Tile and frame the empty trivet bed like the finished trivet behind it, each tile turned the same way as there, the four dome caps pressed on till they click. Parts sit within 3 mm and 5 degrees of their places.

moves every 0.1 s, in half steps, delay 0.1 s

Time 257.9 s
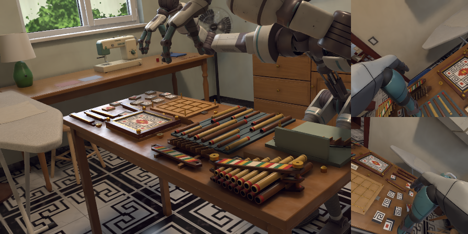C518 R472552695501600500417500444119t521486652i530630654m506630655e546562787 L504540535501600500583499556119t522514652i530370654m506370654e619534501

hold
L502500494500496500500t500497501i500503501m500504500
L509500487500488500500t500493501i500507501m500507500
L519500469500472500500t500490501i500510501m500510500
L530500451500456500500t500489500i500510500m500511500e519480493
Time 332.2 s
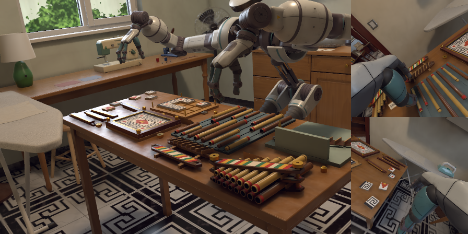C518 R432569752506599491426499433119t521486652i530630654m506630655e502571858 L536574523500600500583500556058t522481653i530403655m506403655e666541566

R497518458497492500500e484500485
R499516456497492500500e484496485
R499518459499492499500e484496485
R499516456497492500500e482498481
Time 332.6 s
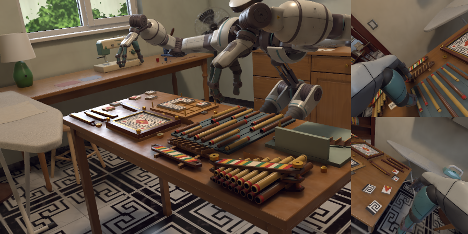C518 R432574743508599490429498429119t521486652i530630654m506630655e498571855 L536574523500600500583500556058t522481653i530403655m506403655e666541566

R500516455497492500500e482498481
R502516456497494500500e482492481
R503514457499494501500e485488487
R503514457499492501500e485486487
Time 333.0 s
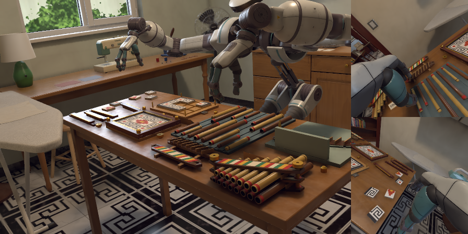C518 R432577733508599489433497426119t521486652i530630654m506630655e494571850 L536574523500600500583500556058t522481653i530403655m506403655e666541566

R503514457499492501500e483490483
R503514460500492500500e483490483
R503512460500494500500e483486483
R505510461500494503500e485484484
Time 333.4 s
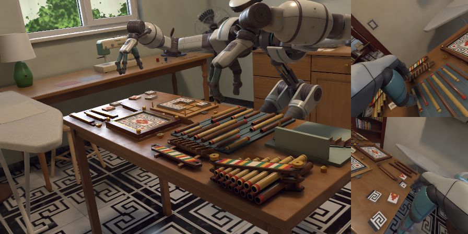C518 R433580723509599490438497421119t521486652i530630654m506630655e489568845 L536574523500600500583500556058t522481653i530403655m506403655e666541566

R503510463500494503500e485484484
R504510466501494501500e485482484
R504510469501494501500e486482485
R502508470500494503500e489480488
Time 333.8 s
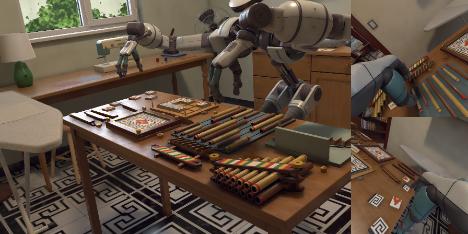C518 R434582716508599491441498419119t521486652i530630654m506630655e487565843 L536574523500600500583500556058t522481653i530403655m506403655e666541566

R504510471502494504500e489480488
R504508474503494503500e489480488
R503508476501496501500e491480489
R500508479501496501500e492480491
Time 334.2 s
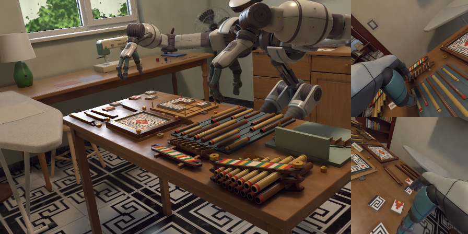C518 R435584710506600493445498416119t521486652i530630654m506630655e484561839 L536574523500600500583500556058t522481653i530403655m506403655e666541566

R500508482503496503500e492480491
R502506483503496503500e492482491
R500506484502496504500e495478493
R499506486502498504500e495482493
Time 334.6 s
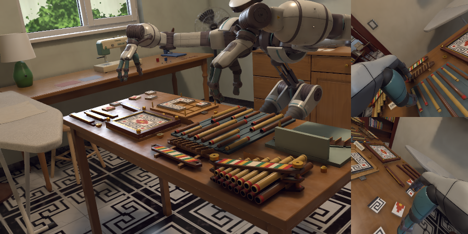C518 R435586706505600495448498415119t521486652i530630654m506630655e482556837 L536574523500600500583500556058t522481653i530403655m506403655e666541566

R499504489503498503500e495480493
R499506492e497480495
R498502493501498501500e498480496
R500504494503498503500e497488495
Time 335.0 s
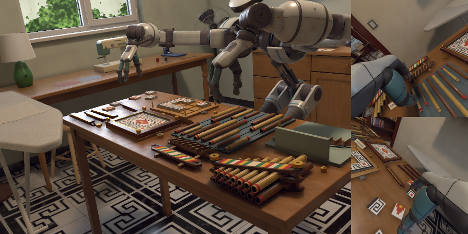C518 R435587704503600497449499414119t521486652i530630654m506630655e481552835 L536574523500600500583500556058t522481653i530403655m506403655e666541566

R500504494e497488495
R500504494501498501500e498484496
R498502496501498501500e498486496
R500502497e498490496
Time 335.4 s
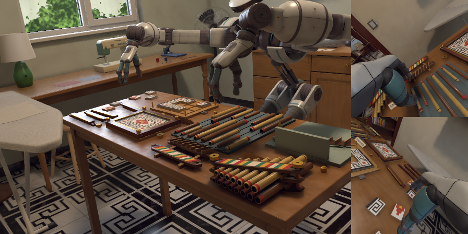C518 R434588703502600499450500413119t521486652i530630654m506630655e481549834 L536574523500600500583500556058t522481653i530403655m506403655e666541566

R500502497501500501500e500492500
R499500499500500503500e501490501
hold
R500502500501500501500
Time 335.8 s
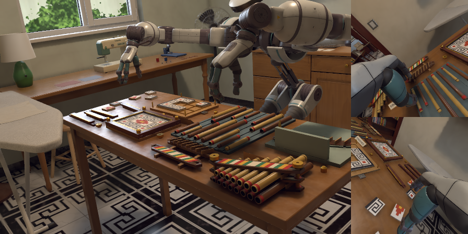C518 R434588702500600499451500413119t521486652i530630654m506630655e481547834 L536574523500600500583500556058t522481653i530403655m506403655e666541566

hold
hold
hold
R501508501t500501500i500499500m500499500
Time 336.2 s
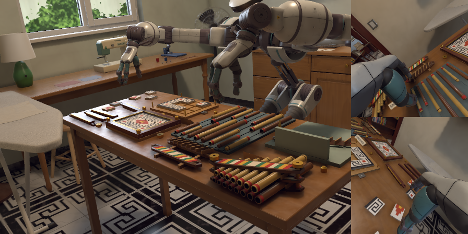C518 R434589702500600500451500413119t521486652i530630654m506630655e481547834 L536574523500600500583500556058t522481653i530403655m506403655e666541566

R503520500t500504501i500496501m500495500
R503538500t500508501i500493501m500492500
R503554500t500510501i500490501m500490500
R501562501t500511500i500489500m500489500
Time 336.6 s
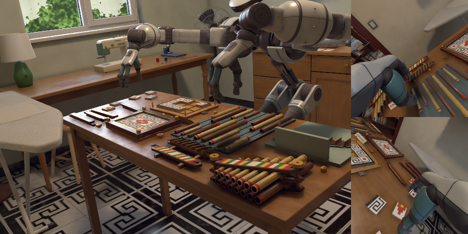C518 R435594702500600500451500413111t522493653i530623655m506624654e481548834 L536574523500600500583500556058t522481653i530403655m506403655e666541566

R501560501t500510500i500490500m500489500
R501544499t500510500i500490500m500489500e502506504
R501528499t500511500i500490500m500489500
R500510500t500511500i500489500m500489500
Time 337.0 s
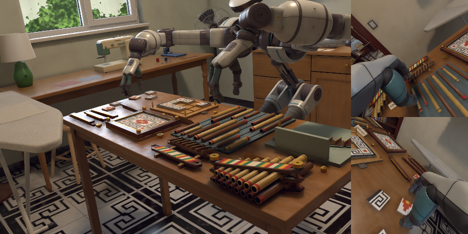C518 R435605702500600500451500413084t522506653i530610655m506610654e481551835 L536574523500600500583500556058t522481653i530403655m506403655e666541566

Ri500498500m500498500
R500500500t500499500i500501500m500499500
Rt499500500i500499500m500498500
Rt500503500m500498500
Rt501516499i500490499m500495499
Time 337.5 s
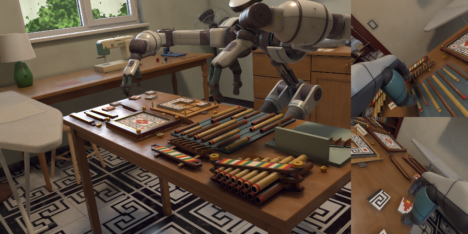C518 R435606702500600500451500413071t521512653i530604655m506604655e481551835 L536574523500600500583500556058t522481653i530403655m506403655e666541566

Rt502527496i500484498m500492498
R499506501500504500500t500498500i500501500m500499500
R499516504500508500500i500506501
R500526503
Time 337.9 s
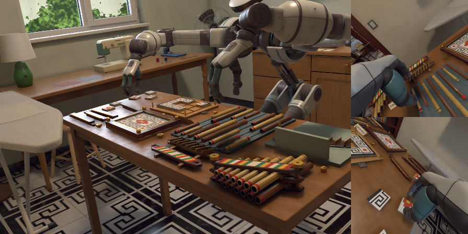C518 R435606702500600500450500414043t523531651i530592654m506597653e481551835 L536574523500600500583500556058t522481653i530403655m506403655e666541566

R500530503500504500500
R499526501
R500518500t500499500
R500510500
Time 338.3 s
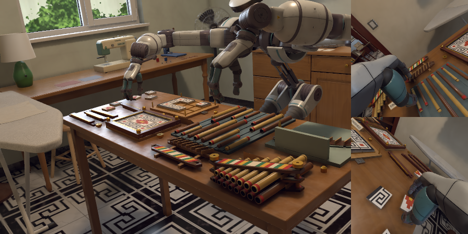C518 R435612703500600500447500415064t521516653i530600655m506600654e481553835 L536574523500600500583500556058t522481653i530403655m506403655e666541566

hold
hold
hold
R500504500t500503500i500497499m500497500
R500504500501500499500t500507500i500494500m500494500
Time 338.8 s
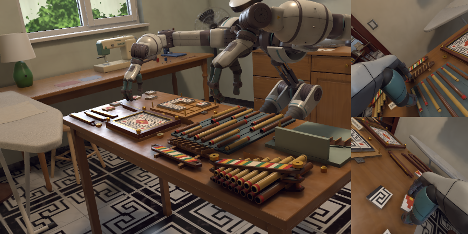C518 R435613703500600500447500415063t521516653i530600655m506600654e481553835 L536574523500600500583500556058t522481653i530403655m506403655e666541566

Rt500510500i500490500m500491500
R499504501500500500500t500512500i500489500m500490500
R499504501t500510500i500488500m500490500
Rt500502500i500499500m500501500
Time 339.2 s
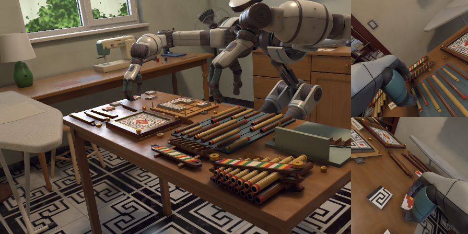C518 R435612703500600500447500415047t522524653i529591655m506591655e481553835 L536574523500600500583500556058t522481653i530403655m506403655e666541566

Rt500506499i500499499m500500499
Rt500510498i500497499
Rt500509498i500496499m500498499
R500504500t500510498i500493499m500495499
R500502500
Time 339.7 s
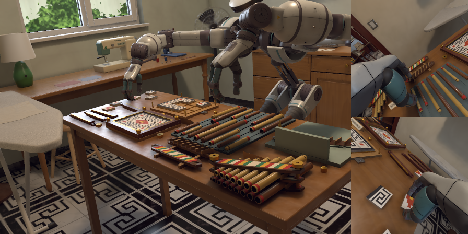C518 R435613703500600500447500415046t521525653i530591655m506592654e481553835 L536574523500600500583500556058t522481653i530403655m506403655e666541566

R500492500
R503478497501498499500
R516458482500490500500
R533448465500480500500e487480478
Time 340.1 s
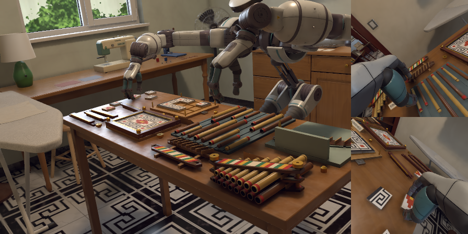C518 R436608702501600500449500414045t521525653i530591654m506591654e481552834 L536574523500600500583500556058t522481653i530403655m506403655e666541566

R555456441501468501500e479476466
R569472425500460500500
R578488414500456500500
R578498414501454499500
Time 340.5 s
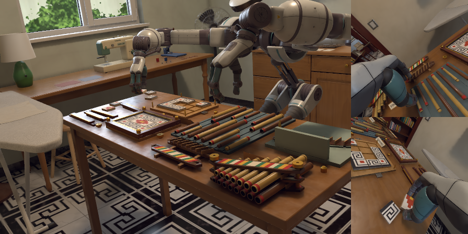C518 R450602687500600500474500403045t521525653i530591654m506591654e476549825 L536574523500600500583500556058t522481653i530403655m506403655e666541566

R578500412501452499500e464496428
R578500414499452499500e467492423
R580498413499454499500
R578500414499454499500
